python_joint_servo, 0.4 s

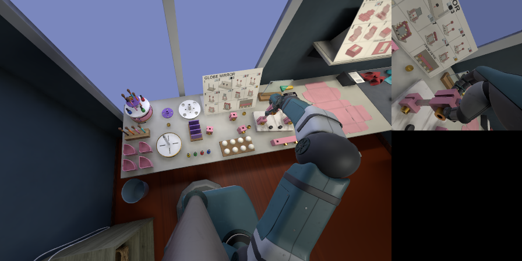R joints -54 55 74 8 -35, 493 585 236, 38 -6 -92, 15 99 -1, 35, tips 16 20 124, 24 71 125, 7 71 125. Torso joints 766. Base. Head 80 67. Camera -50 230 913, 7 38 -92, 99 -17 0
arm.servo_j([-0.943, 0.966, 1.294, 0.145, -0.614])
arm.gripper.move(0.035)
arm.move_thumb(0.016, 0.020, 0.124)
arm.move_index(0.024, 0.071, 0.125)
arm.move_middle(0.007, 0.071, 0.125)
torso.move(0.766)
base.move(0.000, 0.000, 0.000)
head.move(1.398, 1.169)

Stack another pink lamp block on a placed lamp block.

arm.servo_j([-0.945, 1.120, 1.243, 0.043, -0.612])
arm.gripper.move(0.020)
arm.move_thumb(0.016, 0.031, 0.122)
arm.move_index(0.023, 0.066, 0.124)
arm.move_middle(0.007, 0.065, 0.123)
head.move(1.397, 1.169)
